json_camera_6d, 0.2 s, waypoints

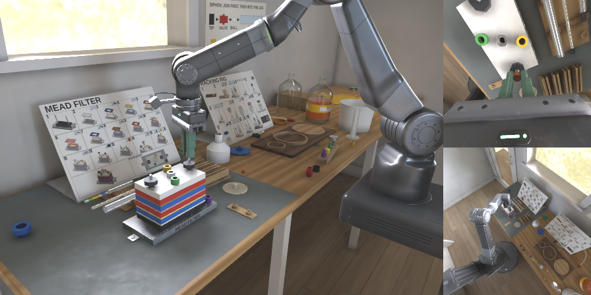R -89 12 932, -2 93 36, -51 -32 80, 14. Base. Camera 522, 3 -93 -36
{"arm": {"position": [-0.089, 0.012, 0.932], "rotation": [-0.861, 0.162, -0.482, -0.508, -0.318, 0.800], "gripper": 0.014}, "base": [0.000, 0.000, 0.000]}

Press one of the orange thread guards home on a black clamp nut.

{"arm": {"position": [-0.089, 0.011, 0.933], "rotation": [-0.861, 0.163, -0.481, -0.507, -0.318, 0.801], "gripper": 0.000}, "base": [0.000, 0.000, 0.000]}
